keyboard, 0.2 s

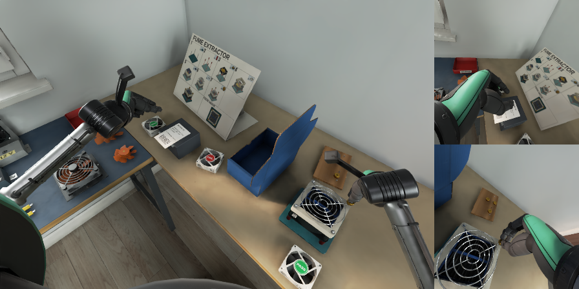R 362 520 265, 1 100 -1, 74 0 67, 0, tips 15 42 123, 23 55 125, 6 55 125, -10 42 60, -21 40 54. L -189 403 507, 57 64 52, 68 0 -74, 8, tips 15 -31 124, 15 -63 125, 7 -44 74, -10 -40 66, -21 -39 60. Base. Head 15 48. Camera 650, 0 75 66, 100 0 0

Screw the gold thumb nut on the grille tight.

R> q26 z4 ring 0 0 2 little 0 0 2
